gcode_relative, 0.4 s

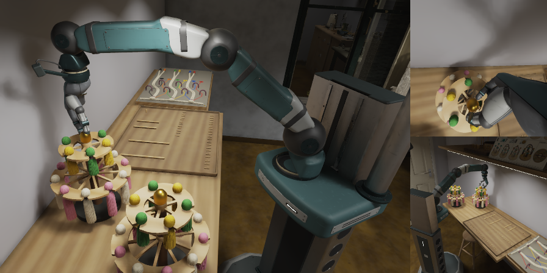R 615 -244 274, -14 59 -80, 18 -78 -60, 20, tips 15 21 124, 16 71 125, 6 42 72. Base. Camera 619 462 658, -40 -76 -51, -90 43 6

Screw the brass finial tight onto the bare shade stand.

G91 G1 X3.8 Y3.6 Z0.5 A0.1 B-0.2 C48.7 S21.3
M100 (index) -1.0 0.9 0.0
